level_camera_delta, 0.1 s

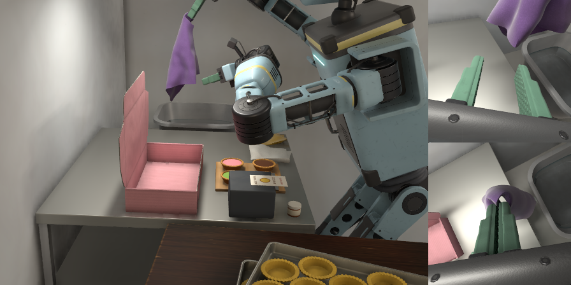R -66 159 1628, -51 85 16, 29 -1 96, 2. L -2 352 1521, -76 42 50, 56 3 83, 38. Base. Camera 580, 1 35 94, 100 -3 0

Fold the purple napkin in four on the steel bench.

R500499500500500500498 L499499516503486504500
